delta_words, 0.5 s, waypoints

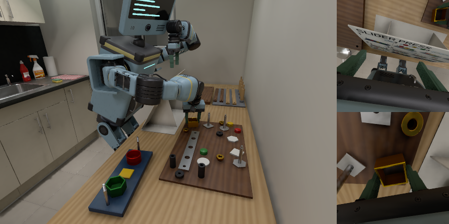R 121 441 901, -1 98 21, -100 0 -4, 53. L 34 166 1133, 0 100 0, -29 0 -96, 110. Base. Camera 478, -1 39 92, 100 3 0

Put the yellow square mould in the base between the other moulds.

R left 7 up 76 near 12 tipaway 0 close 4 L up 1 tipaway 0 B500500500
